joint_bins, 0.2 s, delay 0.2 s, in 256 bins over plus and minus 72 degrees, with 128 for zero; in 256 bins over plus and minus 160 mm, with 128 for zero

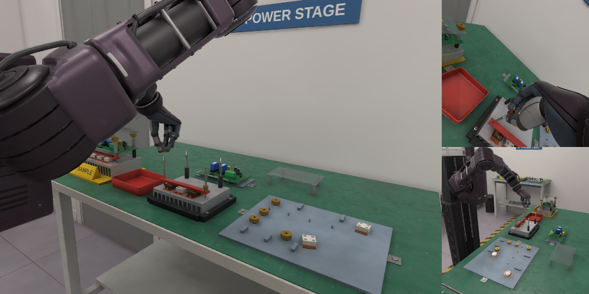R joints 124 12 -115 120 74 -69 110, 439 47 144, 0 0 -100, 100 2 0, 5, tips 13 31 104, 20 49 105, 6 49 105, -8 35 49, -18 34 44. Torso joints 565. Base. Camera -59 -476 324, 80 55 -24, 57 -82 2

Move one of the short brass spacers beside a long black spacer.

126 129 127 124 127 129 124 0 128 128 128 128 128 128 128 128 128 128 128 128 128 128 128 128 128 128 128
